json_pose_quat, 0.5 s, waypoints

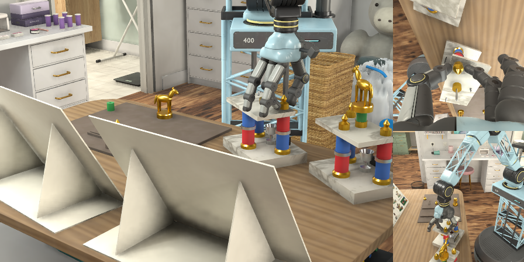R 754 49 170, 1 0 -100, 68 -73 0, 27, tips 0 -27 175, 30 96 175, 0 24 178, -30 96 175. Camera 2351 1 659, -94 -10 -34, -10 99 -2
{"arm": {"position": [0.754, 0.049, 0.170], "rotation": [0.001, -0.931, -0.364, -0.003], "gripper": 0.027, "thumb": [0.000, -0.027, 0.175], "index": [0.030, 0.096, 0.175], "middle": [0.000, 0.024, 0.178], "ring": [-0.030, 0.096, 0.175]}}

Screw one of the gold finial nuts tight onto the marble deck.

{"arm": {"rotation": [0.000, -0.665, -0.747, -0.004], "gripper": 0.019, "thumb": [0.000, -0.023, 0.175], "index": [0.030, 0.125, 0.157], "middle": [0.000, 0.020, 0.178], "ring": [-0.030, 0.124, 0.157]}}
